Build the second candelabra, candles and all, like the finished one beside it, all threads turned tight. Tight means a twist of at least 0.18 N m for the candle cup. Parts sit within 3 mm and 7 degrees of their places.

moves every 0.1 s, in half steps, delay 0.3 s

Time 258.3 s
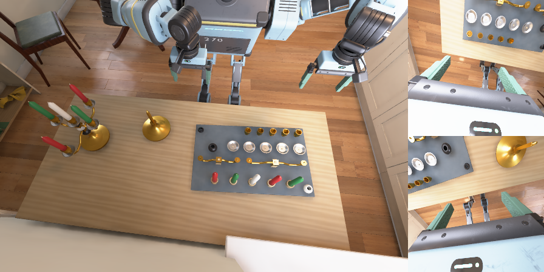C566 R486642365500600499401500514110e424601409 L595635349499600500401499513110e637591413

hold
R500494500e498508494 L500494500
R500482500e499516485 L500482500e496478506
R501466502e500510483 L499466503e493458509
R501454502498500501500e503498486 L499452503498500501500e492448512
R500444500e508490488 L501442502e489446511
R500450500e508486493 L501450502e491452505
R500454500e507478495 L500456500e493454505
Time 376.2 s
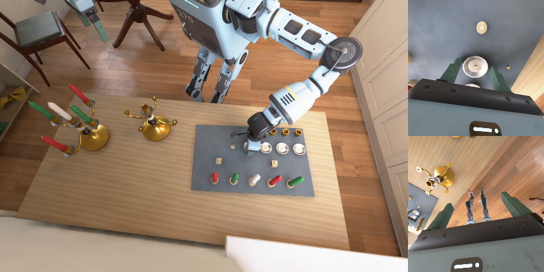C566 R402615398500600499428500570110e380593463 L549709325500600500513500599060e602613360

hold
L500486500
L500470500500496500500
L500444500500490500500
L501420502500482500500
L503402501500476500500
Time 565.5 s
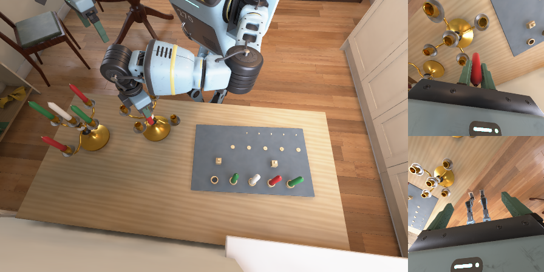C566 R402615397500600499428500570110e380593464 L443643335500600500562500422020e518598337

L419482561500516500500e418484544
L418496559500518500500e416490549
L422516558500518500500e422506549
L442546544500518500500e445522534
L464566524500516500500
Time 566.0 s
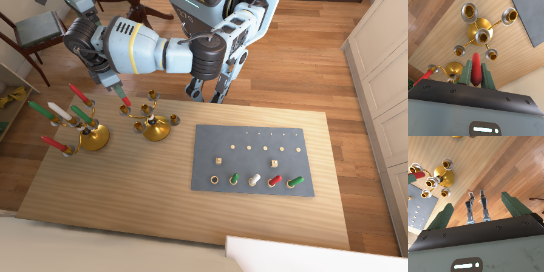C566 R402615397500600499428500570110e380593464 L420639351500600501550500413020e495595349

L484558508501510502500
L495538504501506502500
L500518500
hold
hold
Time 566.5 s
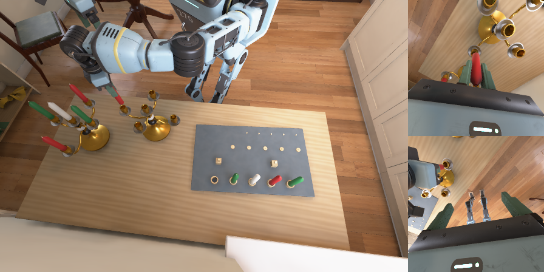C566 R402615397500600499428500570110e380593463 L411651358500600501539501408020e487602354

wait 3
L494508500
L487518499
L487522499
L491520499
L496520501
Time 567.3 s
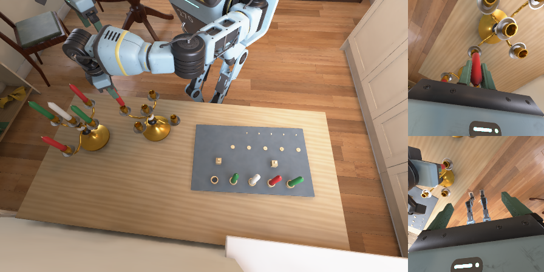C566 R402615397500600499428500570110e380593464 L411653358500600501539501408020e487603354

L500520500
L500522500
L500524500
L498520501
L498512501
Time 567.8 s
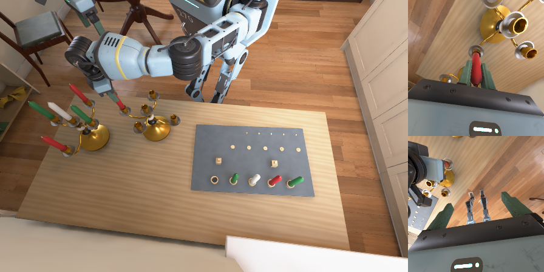C566 R402615397500600499428500570110e380593463 L409659357500600501539500408020e485607355

L498506501
hold
L500502500
hold
L500500500500500500512
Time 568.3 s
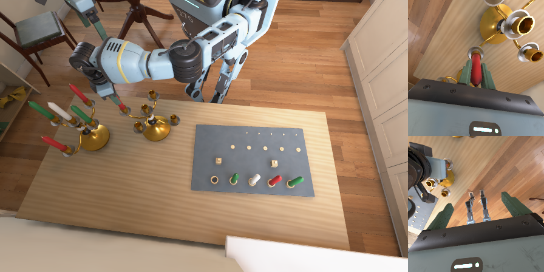C566 R402615397500600499428500570110e380593463 L409663357500600500539500408020e485608355

hold
hold
L500500500
hold
hold
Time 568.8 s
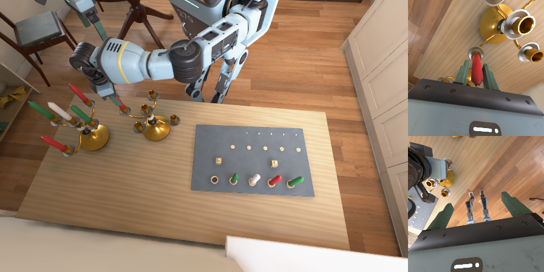C566 R402615398500600499428500570110e380593464 L409663358500600501539500408032e485608355

L500486500
L500470500e501478502
L500450500e500466504
L500436500
L502428499500498500500
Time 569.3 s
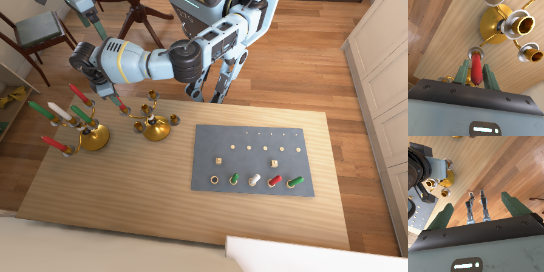C566 R402615397500600499428500570110e380593464 L409662358500600501539500408032e485608355

L509432495500494500500
L538454477500486500500
L571484456500478500500e568490448
L588506445500476500500e590498439
L592516443500478500506e590508444
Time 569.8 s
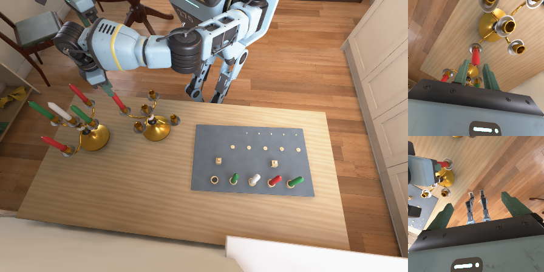C566 R402615398500600499428500570110e380593464 L410644357500600500542500409032e488598354

L592520443500480500500e595512451
L592522443500478500500e591514458
L592520443500478500500e592510467
L592524443502478499500e591510474
L592520443500478500500
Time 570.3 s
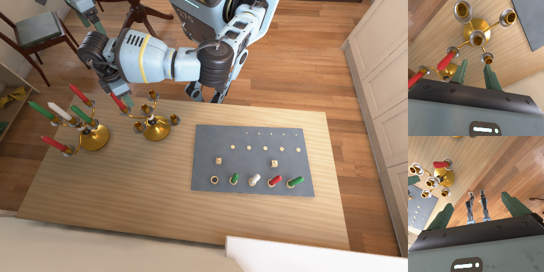C566 R402615397500600499428500570110e380593464 L431646343500600500558500419038e508599341

L592520443499480498500
L592522443499480498500
L592520443500478500500
L592520443500478500500
L592520443500478500500e579508506
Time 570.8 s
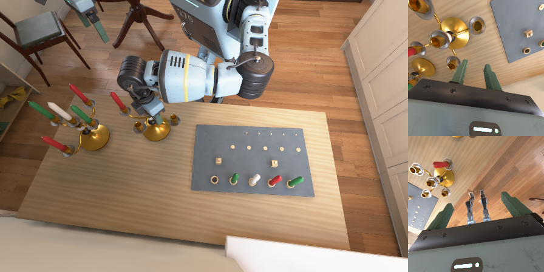C566 R402615397500600499428500570110e380593464 L459653326500600500575500434038e537604334

L592520443500478500500e572506509
L592520445500478500500e566510511
L592520445500480500500e563510514
L592522443499480498500
L592522443499478498500
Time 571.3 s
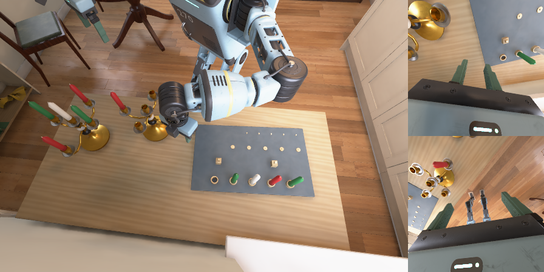C566 R402615397500600499428500570110e380593464 L482658312499600500586501449038e555606334

L592522445502478499500
L592520443500478500500
L588522445500478500500
L578534453500478500500
L565544462500480500500
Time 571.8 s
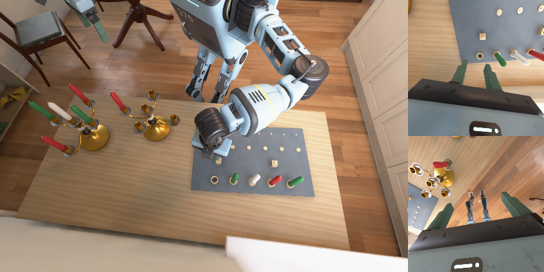C566 R402615397500600499428500570110e380592464 L507663297500600501594500467038e571610339

L538544477500486500500
L513534491500490500500
L501520497
hold
L498500501
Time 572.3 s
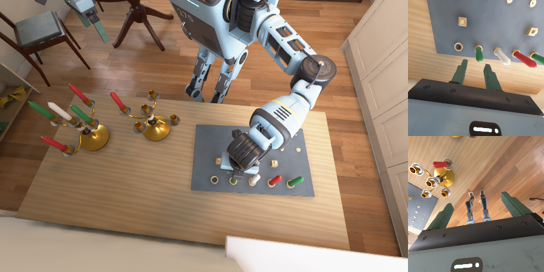C566 R402615397500600499428500570110e380592464 L526674285499600501599501486038e577613341

hold
hold
L505508502
L511518502
L511536502
L504552500
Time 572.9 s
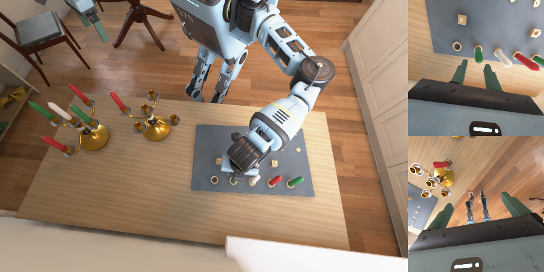C566 R402615397500600499428500570110e380592464 L526676285499600501599501487038e577614341

L503562501e494508496
L500562500
L500548500
L498534501
L500522500
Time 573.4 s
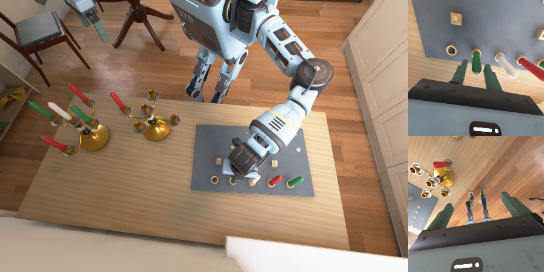C566 R402615397500600500428500570110e380593463 L528690286500600501599500488038e577616341

L500510500
hold
L500500500
L500500500500500500477
hold
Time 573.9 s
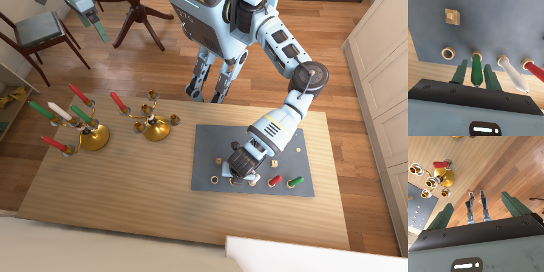C566 R402615397500600499428500570110e380593464 L528695286500600501599500488038e576618341

hold
hold
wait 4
L500486500
L500472500
L498456501500502500500
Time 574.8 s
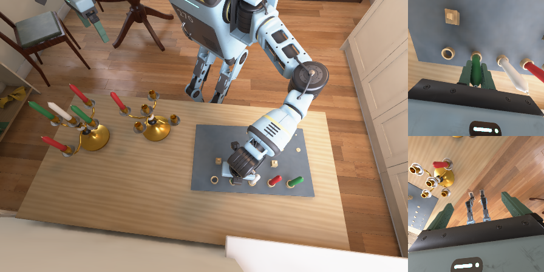C566 R402615397500600499428500570110e380593464 L528695286500600501599500488020e576618341

L494448507500506500500
L475444525500510500500
L454446548500514500500
L438450562499518498500
L430456570500518500500e495484498
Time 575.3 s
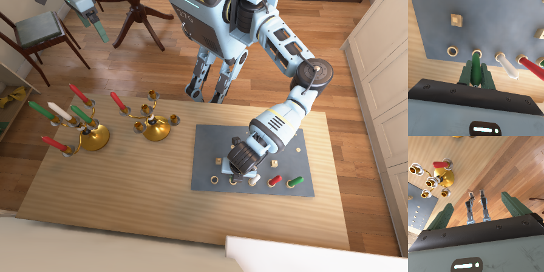C566 R402615397500600499428500570110e380593464 L526685287500600501599500485020e577616341

L427460573500518500500
L427460573500518500500
L427462573500516500500
L427460573500516500500
L426460574502518499500e459482484
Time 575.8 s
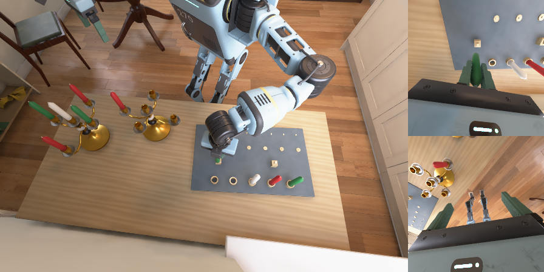C566 R402615397500600499428500570110e380593464 L507671307500600500594500467020e575612340

L426460574503518501500e450480483
L427460573500518500500e444482483
L427460573500518500500e440482484
L427462573500518500500e430480486
L427462573500518500500e427476489
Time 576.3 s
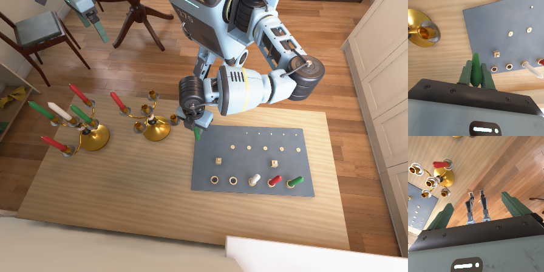C566 R402615397500600499428500570110e380593463 L487660327500600500588500452020e563608336

L427462573500516500500e424474493
L427460573501516502500e418476497
L426460576503518501500e417474502
L426460576502518499500e413470508
L427460573500518500500
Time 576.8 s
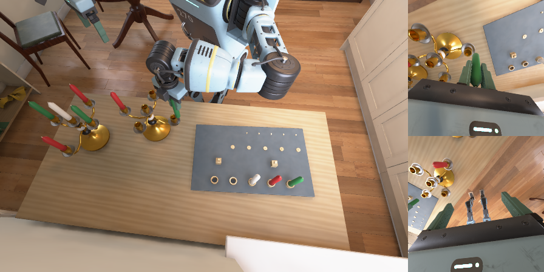C566 R402615397500600499428500570110e380593464 L469651345500600500580500440020e547603334

L429464572500518500500
L432476569500518500500
L439496560500518500500
L462514536501514502500e458498514
L486526514501508502500
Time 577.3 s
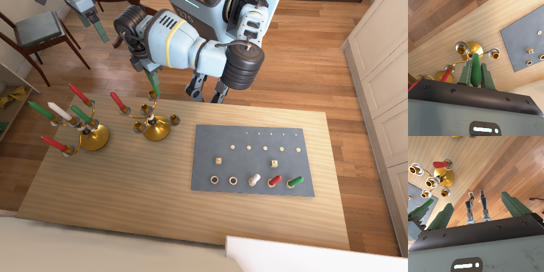C566 R402615398500600499428500570110e380593464 L448640367501600500567500426020e518595338

L499518503501504502500
L502508499
hold
hold
hold
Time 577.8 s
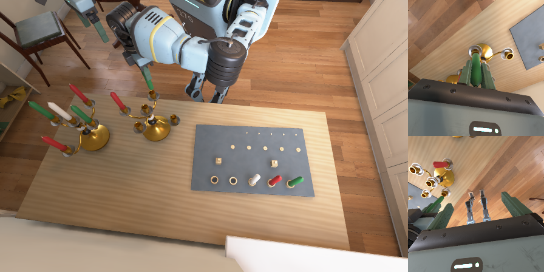C566 R402615397500600499428500570110e380593464 L443644372500600501561501421020e512596340

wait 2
L497510497
L492522497
L493526498
L496524500
L497522499
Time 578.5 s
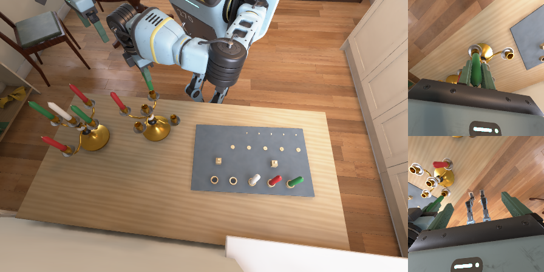C566 R402615398500600499428500570110e380593464 L443645372500600500561500421020e512596340

L500520500
L500522500
L500524500
L500520500
L500514500
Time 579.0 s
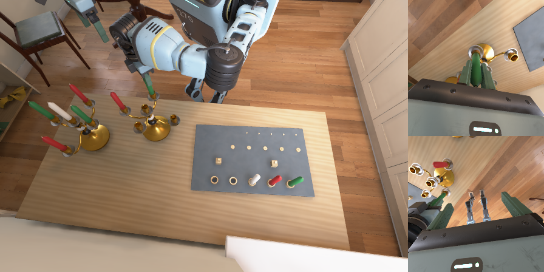C566 R402615397500600499428500570110e380593464 L442652371500600500561500421020e511600339

hold
hold
hold
L500500500
hold
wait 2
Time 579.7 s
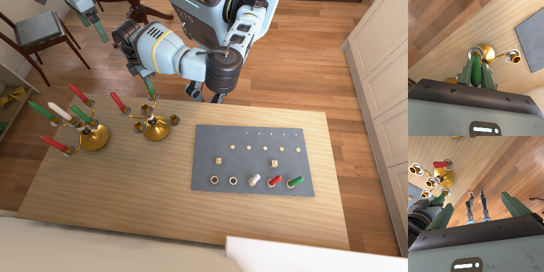C566 R402615397500600499428500570110e380593464 L442655371500600500561500421020e511602339

L500500500500500500512
hold
hold
hold
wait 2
L500488500
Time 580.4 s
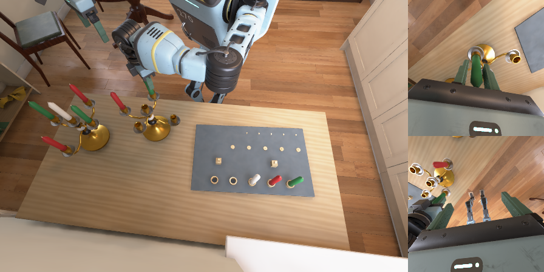C566 R402615397500600499428500570110e380593464 L442655371500600500561500421032e511602339

L500472500
L501452502
L503436501
L502424499500498500500
L505424496499494498500e504456509
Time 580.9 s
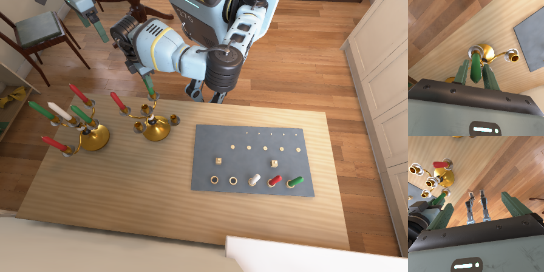C566 R402615397500600499428500570110e380593464 L442649371500600500561500421032e511599340

L523426481499488498500
L543436462500480500500
L566474444500478500500
L578512436500482500506
L581534432500484500500e598524477
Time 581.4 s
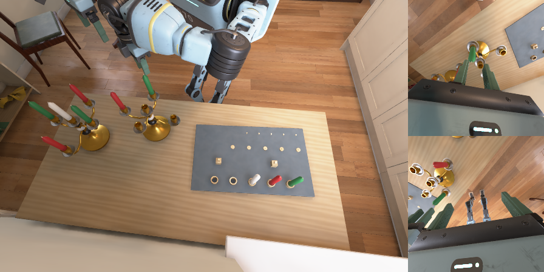C566 R402615398500600499428500570110e380592464 L447629367500600500568500427032e516590340

L581540432500484500500
L581540432500484500500
L581540432500484500500
L579538433499484498500
L579538433499484498500e583524509
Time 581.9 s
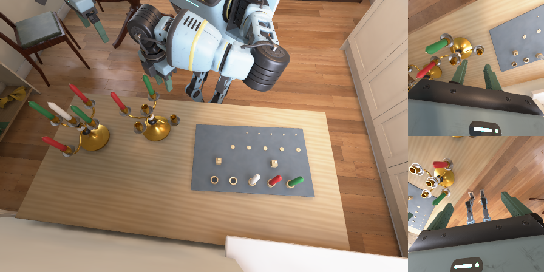C566 R402615397500600499428500570110e380592464 L466636351500600500578501438038e537595335

L579538433500486500500e585524514
L581540432500484500500e580524518
L582540434500484500500
L582540434500484500500
L581538432499484498500
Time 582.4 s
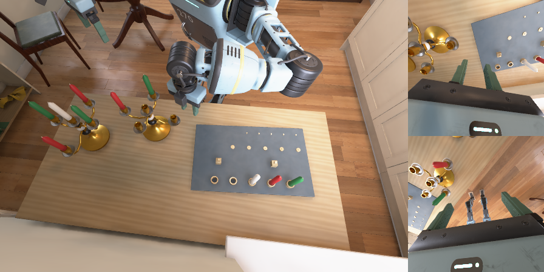C566 R402615397500600499428500570110e380593464 L488646333499600501586501450038e561603336

L579538433499484498500
L579538433500484500500
L579540433500484500500
L580540435500486500500
L580540435500486500500
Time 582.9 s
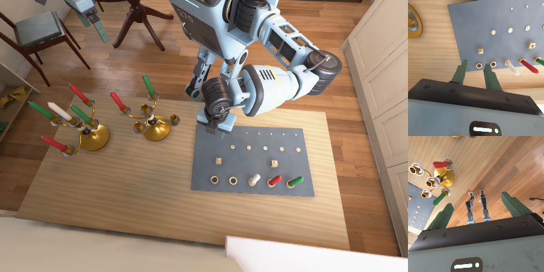C566 R402615397500600499428500570110e380593464 L512658312500600501594501465038e581610343

L579538433500484500500
L579538433499484498500
L574538437499486498500
L568534444500486500500
L551524459500490500500
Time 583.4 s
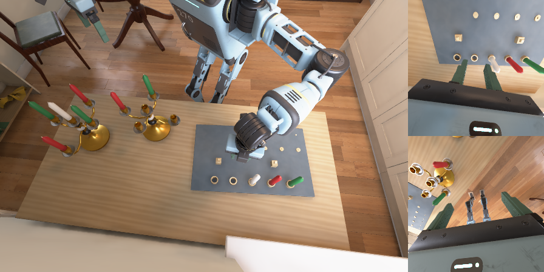C566 R402615397500600499428500570110e380593464 L532668296499600501597501478038e588613347

L530516473498494501500
L513506489
L503502497
hold
L498500501
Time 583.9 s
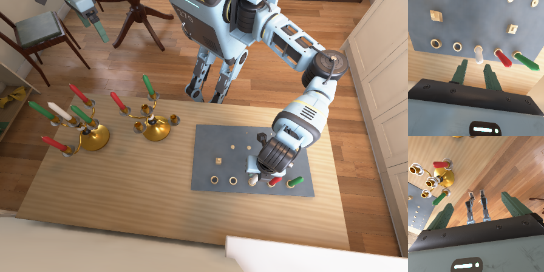C566 R402615397500600499428500570110e380593464 L546675284499600500599501487038e588614347

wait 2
L504508500
L509518501
L510538503
L507554502
L503562501
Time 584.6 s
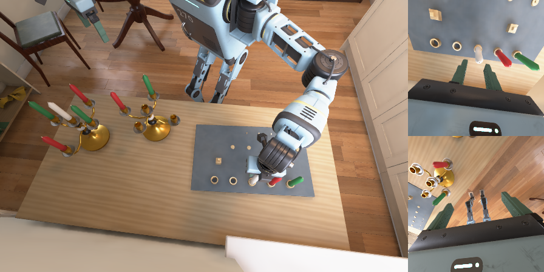C566 R402615398500600499428500570110e380593464 L546676284499600500599501487038e588614348

L499560498
L499548498
L498534501500500500500
L500520500
L500510500
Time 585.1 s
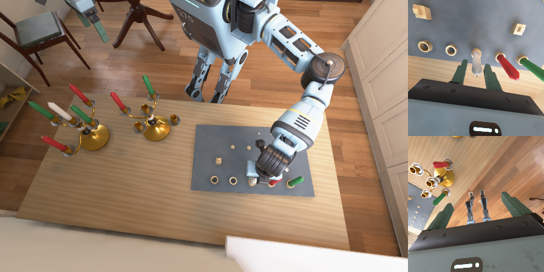C566 R402615397500600499428500570110e380593464 L548689284500600500599500487038e587617347

hold
hold
L500500500500500500477
hold
hold
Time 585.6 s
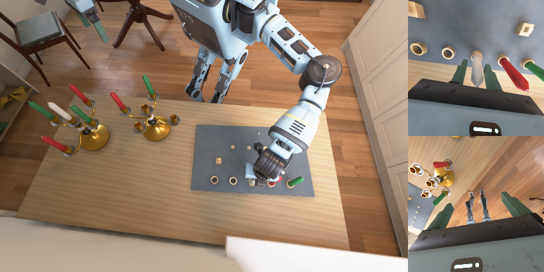C566 R402615397500600499428500570110e380593464 L547694284500600500599500487038e586618346

hold
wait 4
L497498499
hold
hold
L498486501
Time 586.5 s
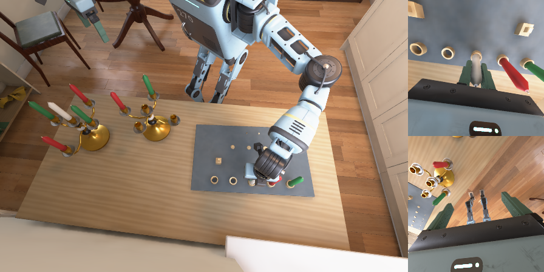C566 R402615397500600499428500570110e380593464 L548695284500600500599500487020e586618346

L498470501
L498456501501502502500
L491448505501506502500
L469444520500510500500
L442448538499514498500
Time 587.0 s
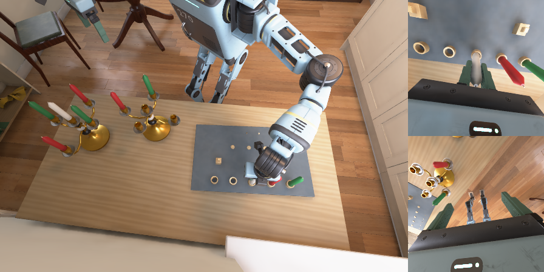C566 R402615397500600499428500570110e380593464 L547690284500600500599500487020e587617347

L420456548499518498500
L413464553500518500500
L410466556501518502500
L410466556500518500500e471488481
L410466556500518500500
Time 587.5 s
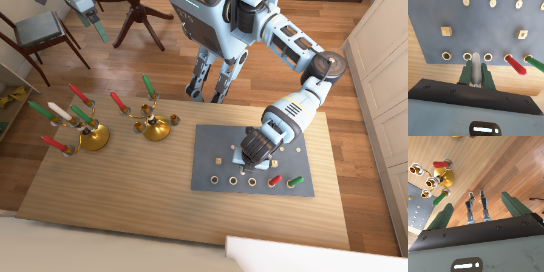C566 R402615398500600499428500570110e380593464 L533677293500600500597500475020e587615347

L409464554500518500500
L410468556502518499500
L408466557501518502500
L410466556501518502500
L410466556500518500500
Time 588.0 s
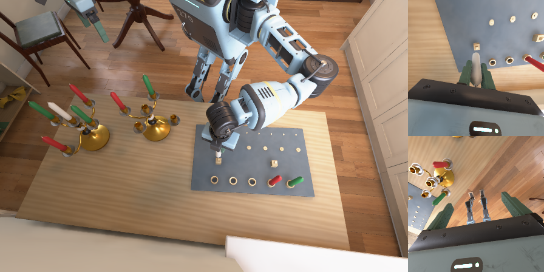C566 R402615398500600499428500570110e380593464 L509668308500600500591500459020e579613342

L408468557500518500500e422484476
L408466557500518500500
L410466556500518500500
L410468556500518500500
L409466554501518502500
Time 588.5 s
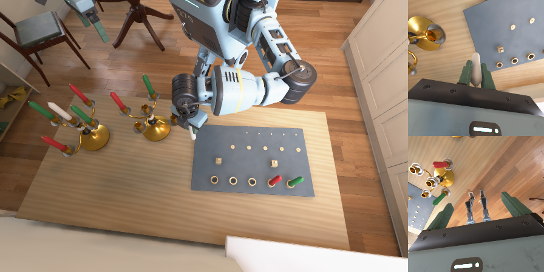C566 R402615397500600499428500570110e380593464 L484659324500600500583500444020e561611335

L410466556501518502500e412478500
L408466557500518500500e406474506
L410466556500518500500e402478512
L414468555500516500500e410480517
L422472549500514500500e418482521
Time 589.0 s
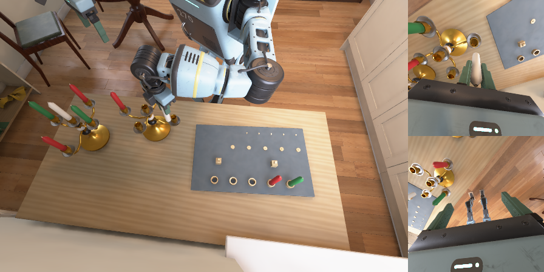C566 R402615397499600499428500570110e380592464 L457648341500600500570500429020e532605334

L443478535501512502500e441484519
L466488522501508502500
L485492510
hold
hold
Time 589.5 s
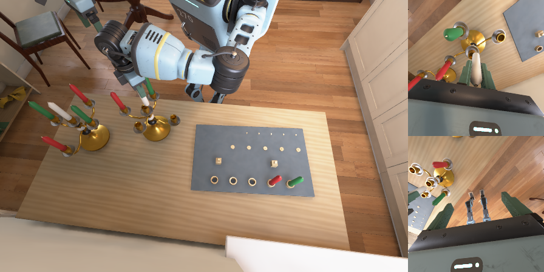C566 R402615398500600499428500570110e380592464 L439642352500600500561500421020e513601339

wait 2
L495512498
L490524495
L490528495
L494524496
L497522499
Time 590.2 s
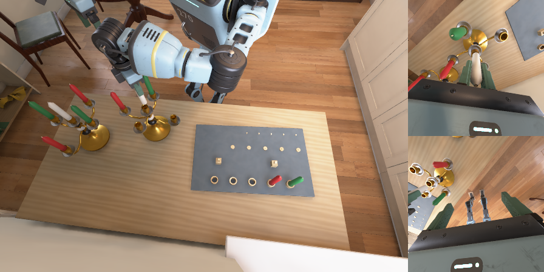C566 R402615398500600499428500570110e380592464 L438643352500600501561501421020e512602339

L500520500
L500522500
L500526500
L500522500
L500514500
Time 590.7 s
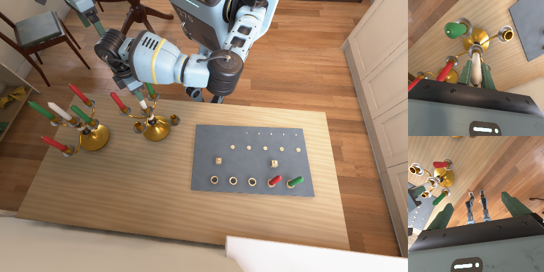C566 R402615397500600499428500570110e380592464 L437649352500600500561500421020e512605339

L500506500
hold
hold
L500500500
hold
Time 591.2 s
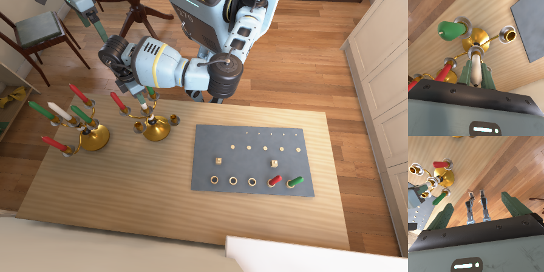C566 R402615398500600499428500570110e380592464 L437653352500600500561500421020e512607338

hold
hold
L500500500500500500512
hold
hold
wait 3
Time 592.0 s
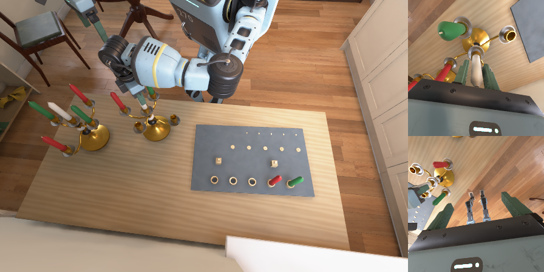C566 R402615397500600499428500570110e380592464 L437653352500600500561500421032e512607338

L500490500
L500476500
L500454500
L501438502
L501430502
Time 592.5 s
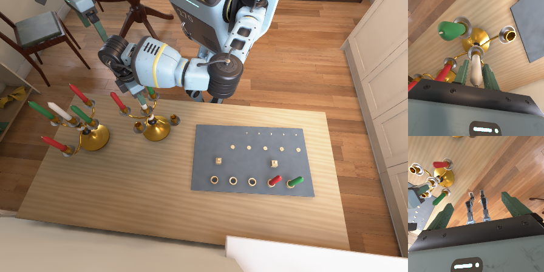C566 R402615397500600499428500570110e380592464 L437653352500600500561500421032e512607338

L507432497498496501500
L538452481496492501500e536472493
L570476464494488502500e574486480
L590498455495486504500e591504476
L598512454497486503506e601516478
